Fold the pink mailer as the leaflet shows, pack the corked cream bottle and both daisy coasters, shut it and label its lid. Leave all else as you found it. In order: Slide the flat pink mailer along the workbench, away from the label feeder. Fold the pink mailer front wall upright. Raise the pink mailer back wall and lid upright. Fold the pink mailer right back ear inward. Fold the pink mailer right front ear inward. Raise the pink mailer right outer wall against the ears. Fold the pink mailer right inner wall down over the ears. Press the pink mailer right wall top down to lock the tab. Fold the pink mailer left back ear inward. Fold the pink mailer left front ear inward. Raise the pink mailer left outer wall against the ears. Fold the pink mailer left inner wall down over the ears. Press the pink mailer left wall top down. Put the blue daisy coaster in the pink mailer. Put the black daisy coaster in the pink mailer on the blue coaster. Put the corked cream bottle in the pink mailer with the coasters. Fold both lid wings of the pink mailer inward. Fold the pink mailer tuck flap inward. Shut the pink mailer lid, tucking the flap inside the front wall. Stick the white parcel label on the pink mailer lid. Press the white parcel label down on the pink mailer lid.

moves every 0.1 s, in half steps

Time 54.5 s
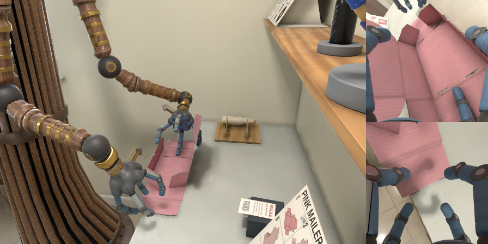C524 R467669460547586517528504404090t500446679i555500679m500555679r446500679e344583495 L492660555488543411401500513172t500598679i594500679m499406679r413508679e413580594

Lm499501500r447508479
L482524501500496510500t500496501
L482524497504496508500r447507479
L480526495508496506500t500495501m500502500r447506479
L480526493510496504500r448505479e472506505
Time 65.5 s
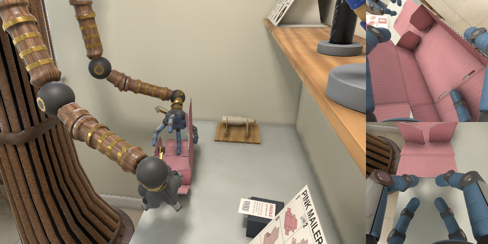C524 R482657454504574567567547443050t500465679i535500679m500535679r465500679e401575468 L488660556496547412401512512172t500596679i594500679m500405679r411500678e398583605

hold
R501508518502500500500
R502520536 Lm500502500
R502530550504502500500
R503532558506502498500
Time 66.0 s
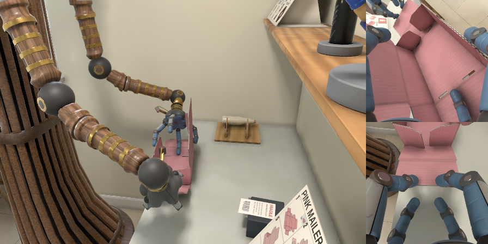C524 R483660460504573568567548444050t500465679i535500679m500535679r465500679e400576470 L488660556496547412401512512172t500596679i594500679m500405679r411500678e398583605

R503522564 Lr449502481
R503506562502502500500
R503480558 Lm500503501
R502460550
R502450546498500500500
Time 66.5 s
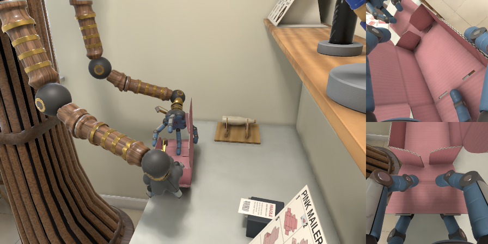C524 R484661476505572570567550444051t500465679i535500679m500535679r465500679e394579477 L488660556496547412401512512172t500596679i594500679m500405679r411500678e398583605

R502448546 Lt500497501
R504452550496500500500
R504458554494500500500
R503464560494500500500 Lm500505501
R505472562494500500500
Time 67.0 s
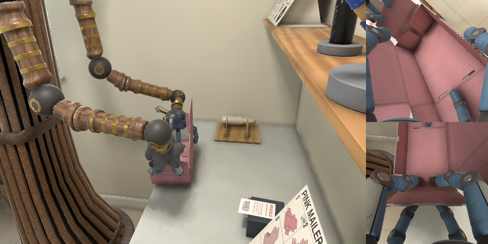C524 R485647491505576565566546441051t500465679i535500679m500535679r465500679e385582483 L488660556496547412401512511172t500596679i594500679m500404679r411500678e398583605

R505480566494498500500
R505486568494498500500
R503498568494500500500 Lr449503480
R503508566494500500500m500499499 Lm500505500
R503510556496500500500
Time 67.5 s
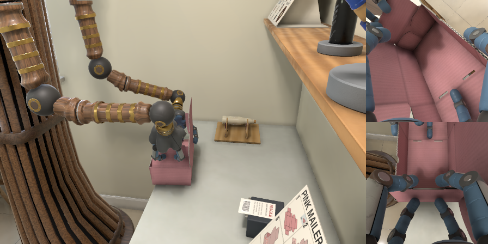C524 R486645509504581559566542438053t500464679i535500679m499536679r464501679e381583487 L488660556496547412401513511171t500595679i594500679m500405679r411500678e398583605

R504508542498500498500m501498499 Lt500498500
R501506526t500504499m503496499r503497499
R500502504502500500500t500502500r503497499 Lm501505501
R499500478m500500501r503497499
R496498450
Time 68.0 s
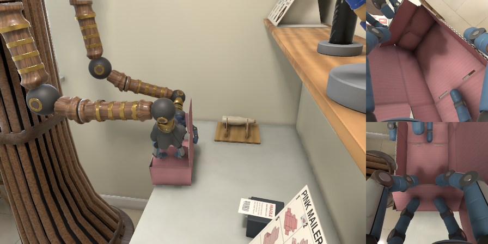C524 R486646513504581558567541438049t500466679i535500679m500534678r465500679e381583488 L488660556496547412401512512170t500595679i594500679m500406679r411500678e399583605

R495498426r501499500
R494498410r499501500 Lm500503501
R494498402t500499500 Lt500499500
R492500402
R492502404
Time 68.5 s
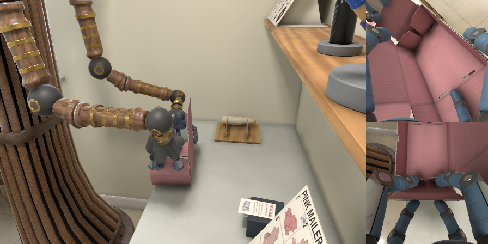C524 R485645492504581559567542438051t500465679i535500679m500535679r465500678e384582484 L488660556496547412401513511169t500595679i594500679m500406679r411500678e398583605

R494504404 Lm500502501
R494514406
R494524412t500501500
R495524428 Lt500499500m500502500
R498518448
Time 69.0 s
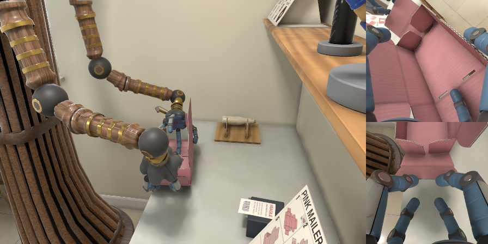C524 R483649464504580559567542439051t500465679i535500679m500535679r465500678e392579477 L488660556496547412401513511170t500595679i594500679m500406680r411500678e398583605

R499510474
hold
R498500502
Lt500499501m500501500r449502481
R500504504
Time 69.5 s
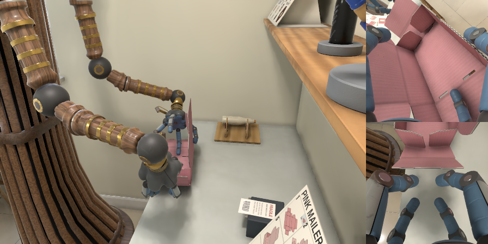C524 R482651461504581559567542438050t500466679i535500679m500535679r465500678e393579476 L488660556496547412401513511170t500595679i594500679m500406679r411500678e398583605

R500520510502500500500
R501538518506500500500 Lt500499500
R501566514510500500500
R502584510512500499500
R503576524516502497500 Lr449502480
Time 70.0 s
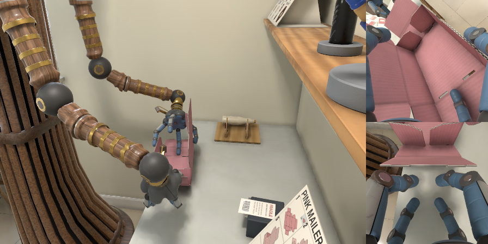C524 R483665464504576565567546442050t500466679i535500679m500535679r465500678e399577473 L488660556496547412401513512171t500596679i594500679m500405679r411500678e398583605

R502558544518502497500
R503532562520500497500 Lt500499500
R505508572522500497500
R503496574518502499500
R503486568512500499500 Lm501502500
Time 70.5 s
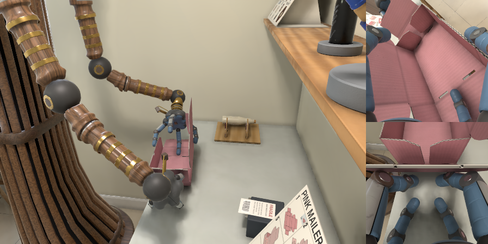C524 R484672479505563578567555451050t500466679i535500679m500535679r465500678e404575472 L488660556496547412401513512172t500597679i594500679m500405679r411500678e398583605

R503472558508500500500
R504460550
R504454546496500500500 Lt500498500
R502456548488500501500t500499500
R502466554478500501500t500498500
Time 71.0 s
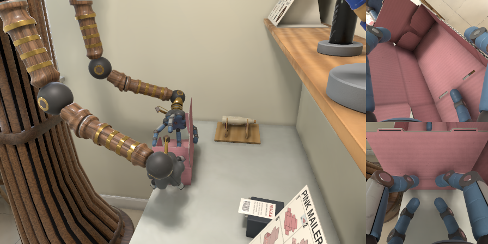C524 R485663494505562578567556451049t500466679i534500679m500535679r465500678e393580481 L488660556496547412401512511172t500596679i594500679m500405678r411500678e398583605

R503476558470500501500 Lm501503501
R502488554470500501500
R502500542476500501500t500496501i504498501
R501504524486500501500t500497501i505498502 Lt500498501m500504501
Rt500499500m502499499r501499500
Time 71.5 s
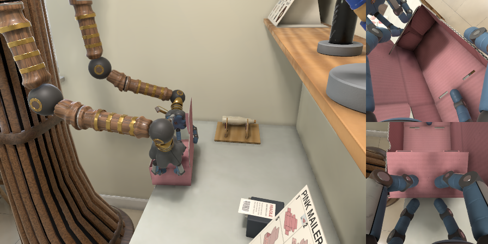C524 R486658505505580559566542438052t500465678i533500678m498536680r463502679e383582487 L488660556496547412401513511172t500596679i594500679m500405679r411500678e398583605

R500508510i503499501m503496498
Rt500504499i496500499m503491497r507498498 Lt500498500
Rt500505498i495500498m503490497r508498497
R498506510500498500500
R498504510492498500500
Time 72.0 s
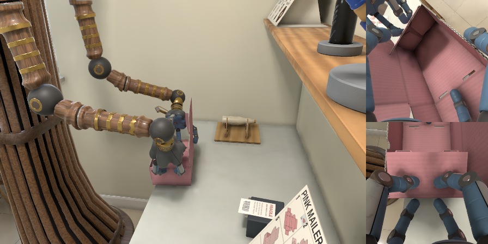C524 R486658505505581559567541438048t500468677i530499676m497535679r464502678e383582487 L488660556496547412401513511171t500595679i594500679m500405679r411500678e398583605

R497504512482498503500 Lm500504500
R497506512474500503500t500501500i499501500
R497510512468500503500 Li498500500m500502500r475501494
R497524514464498504500m502492497 Li495500500m500500501r493500499
R499542514464498504500 Lr497500500
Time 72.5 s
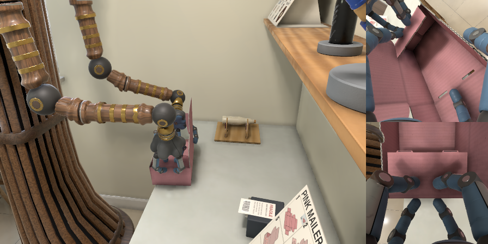C524 R486660506503593536566525429044t500469677i529499676m498532678r468502677e381583489 L488661556496547412401513512171t500594679i593500679m501404678r415499678e399583605

R497552514464498504500i498501500 Lt500490501i487500502m499517502r512501501
R497554512462500504500t500496502i508501504m504505502r497498503 Lt500479501i474500502m499533502r524502500
R496560510464500504500i509502504m505506502r496497503 Lt500475500i468500500m499541500r529502497
R496560508468500501500t500499501i507502503m504505502r495497502 Lt500485500i482500500m498529501r516501499
R496538502480500501500t500504498i493502497m502493497r506498497 Li496500499m498525500r503501500
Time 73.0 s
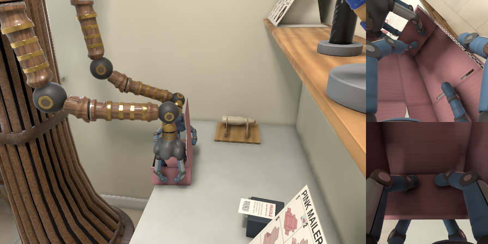C524 R486674507500600503566502424051t500466679i536499679m499536679r464502679e384582493 L488663556496544410401512511154t500584680i562500680m502410679r445500677e400583603

R498516496t500512495i479500491m500479491r520499491 Lt500492499i510500499m498519500r491500501
R500506494t500519491i468500483m500467483r531499484 Lt500494500i513500500m498514501r488500501
R500504494t500519490i470500483m500467481r533500482 Lt500496500i513500500m497510501r488500501
R500502494i475504486m503471484r529498484 Lt500497501i511500500m497508501r489500501
R500502494t500514493i481507490r525496486 Lt500498500i508500499m498507500r492500500
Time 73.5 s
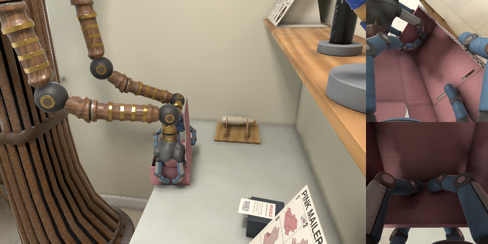C524 R486676506500600500566500425026t500478673i518495672m496523674r477504674e385582493 L487663556495543410401512511156t500586679i577500680m501411679r430500679e400583603

R500500496t500509495i486508492r520495488 Lt500498500i507500499m498506500r494500499
R500500498i490507494r517496490 Lt500498500m499504500r494500499
R502498498t500503498i493505496m502484490r514497492 Lt500498500i504500500
Rr512497493 Lt500499500m500503501r494501500
R502500498 Li502500500
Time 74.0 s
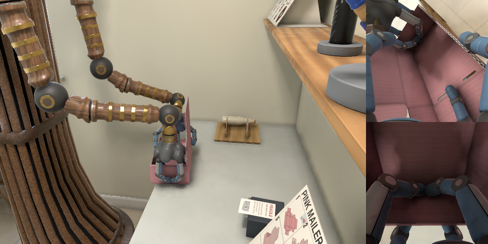C524 R486677505500600500566500425012t500484670i513497669m497516671r484502671e385582493 L487663556495544410401512511157t500586679i584500679m500410678r428500679e400583603

Lm501503501r494501500
Li501500500
hold
Li501500500
hold
Ri494506497 Lr493500500
hold
R500504498
R500510498
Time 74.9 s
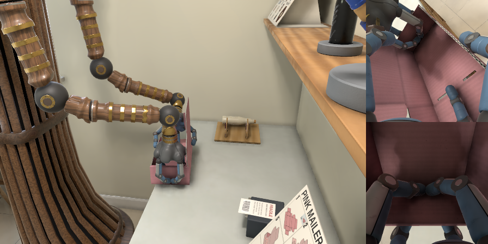C524 R486677505500600500566500425012t500484670i513497669m497515671r484502671e385582493 L487663556495544410401512511157t500587679i586500679m500410678r428500679e400583603

R500516500
R500524500r512497492
R498528500i495507498
R496526500t500502499i497504498m503491495r509497495
R496524500t500501499i499502499m502498499r503499499
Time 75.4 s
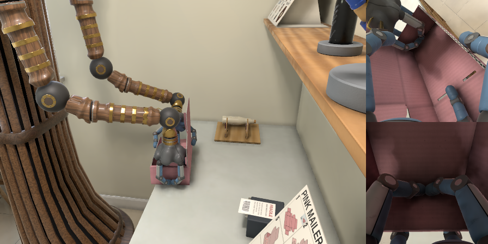C524 R487680505501600500566499425010t500484670i512496669m495513668r484502669e386582493 L487663556495544411401512511157t500587679i586500679m500410679r427500679e400583603

Rt500499500i501500500m501501501r499500501
Rt500498500m501502501r498500501
Rt500497501i502500501m501502501r498499501
Rt500496502i503500501m501502501r498499501
Rt500493503i505500501m501504501r496499501
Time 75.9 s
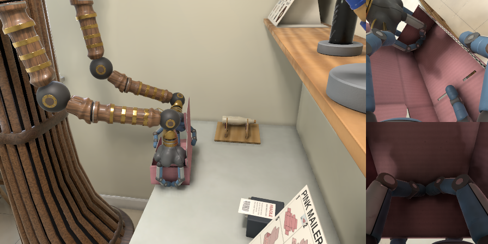C524 R486681505500600500566500425013t500484668i514496669m495517670r481503671e387582493 L487663556495544411401511511157t500587679i586500679m500410679r428500679e400583603

Rt500492503m501504500r496499500
Rt500491504i505500501m501504500r496499500
Rt500491505m500502500r499500500
Rt500491505i504500502m500501500
R494502498t500491506m500499500r501500500
R494496498t500490506
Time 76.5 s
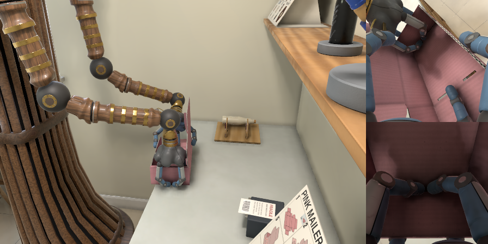C524 R487681505500600500566500425021t500480668i518496669m496520670r478502671e387582493 L487663556495544411401511511157t500587679i586500679m500410679r428500679e400583603

R496492498t500492506i501500501
R496488498t500494504i499500500
R498486498t500498502
R500488498t500499501i506501503m502507504r494499503
R500494498t500496502i512503506m503512506r490498506
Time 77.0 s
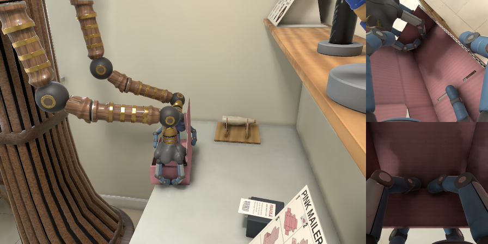C524 R486678505500600500566500425030t500471675i520496671m496520671r478502671e386582493 L487663556495544411401511511157t500587679i586500679m500410679r428500679e400583603

R498498498t500494503i514503507m503514507r488498507
Rt500494503i512502505m502511505r490499505
Rt500495502i508501503m501507503
Rm501504502r496500501
hold
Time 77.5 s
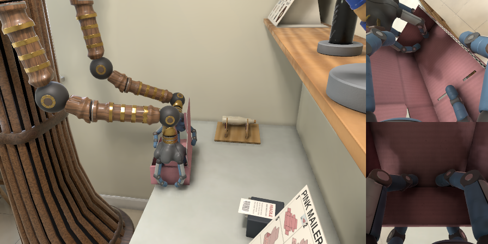C524 R486678505500600500566500425053t500464678i536499678m500536678r464500678e386582493 L487663556495544411401511511157t500587679i586500679m500410679r428500679e400583603

R498498498
R498498496m500501500
Ri501501501
hold
hold
R494500500500504500500 L498504496496504500500
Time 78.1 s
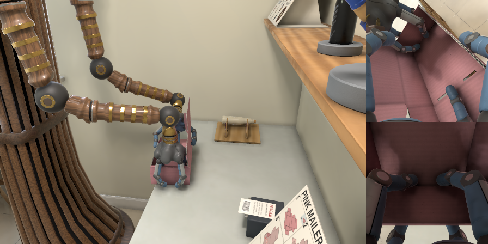C524 R486678505500600500566500425054t500463678i537500679m500537679r464500678e385582493 L487663556495544411401511511157t500587679i586500679m500410679r428500679e400583603

R488500501500508500500 L500504496496508500500
R486500501500510500500 L504504494496510502500
R484498501500512500500 L508502496496512502500
R484500501500512500500 L508502496498512500500
R488498501500508500500 L506502498498510500500
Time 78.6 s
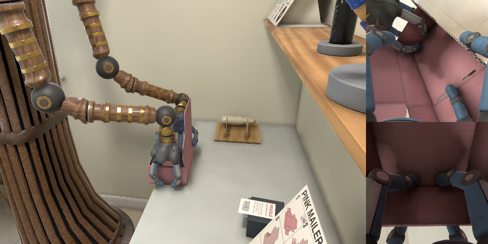C524 R482678505500600500558500418054t500463678i537500679m500537679r464500678e382583492 L489663556487544411403511520157t500588678i586500679m501411679r429501679e410581595

R492476502
R494454504
R494434504
R492424502
R494426492
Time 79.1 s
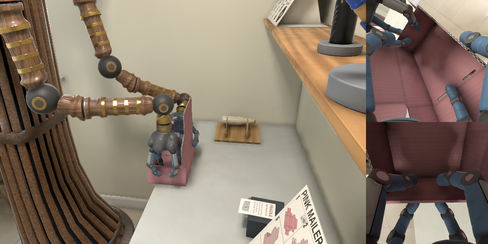C524 R481664506500600500557500418054t500463678i537500679m500537679r464500678e377583492 L489663556485544411403511522157t500587678i586500679m501411679r429501679e412580595

R493440482
R493466476
R493488474
R495504482
R498514494
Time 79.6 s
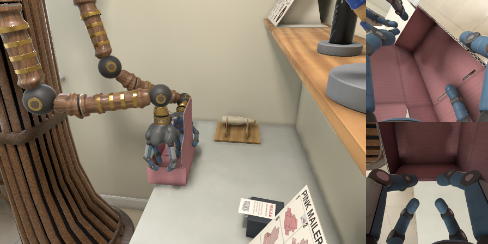C524 R479656500500600500557500418054t500463678i537500679m500537679r464500678e375584491 L489663556485544411403511522157t500587678i586500679m501411679r429501679e412580595

R500522500
R500524502
R496528500
R492528496 L498498498t500499500r494500500
R490526494i506500504 L498486498m500501500r498500500
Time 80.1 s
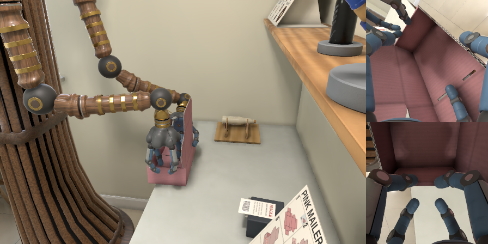C524 R481659501502600501557500418054t500463678i532500675m500537679r464500678e376583491 L489663556485544411403512522157t500587679i586500679m500410679r429500679e413580595

Ri508501505 L498474498t500501500m501500500r500501500
Ri510500507 L498470500t500502500i502500500m501499500r501500500
Ri512499508 L498470504t500503500i503500500m501498500r499500500
Ri514498509 L499478512t500503500i504500500m500497500r498500500
R490518498i516497509 L501488520t500505500i506500500m500494500r493500500
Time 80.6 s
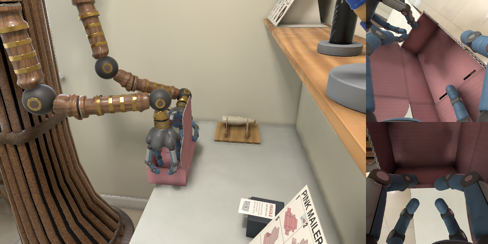C524 R481659500503600501557499418054t500463678i530502674m500537679r464500678e375584491 L489656556485544411403511522161t500589679i587500679m501408679r427501679e408581596

R488510499i518497510 L503494524t500509500i511500500m500490500r482500500
R486500499i518497509 L503494524t500512500i515500500m500486500r473500500
R488486499i517498508 L503494522t500513500i517500499m500487500r472500499
R488474503498496504500t500497500i517498505m500503500r496500500 L503494524t500511500r479499499
R485476515498468502500t500491500i511500500m500509500r491500500 L504492536
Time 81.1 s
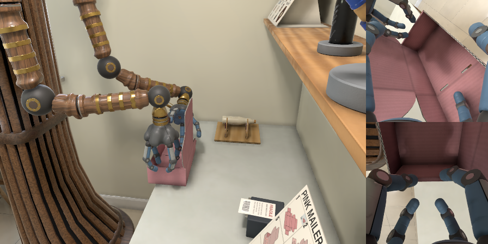C524 R479655501501600500558500418055t500463678i549499684m500537679r463500678e374584491 L490655564485543411403511522196t500606679i608500679m501391678r395500679e411581597

R479488527498436502500t500486500i505501495m500514500r486500500 L506492552t500504500
R483496529498424502500t500483500i506501495m500517500r483500500 L507494558r499500500
R489498525500424502500t500485500i507501496m500516500r484500500 L507494558e544486504
R497500518500424500500 L503492558e538488506
R501502514500424500500 L495488558e521496517
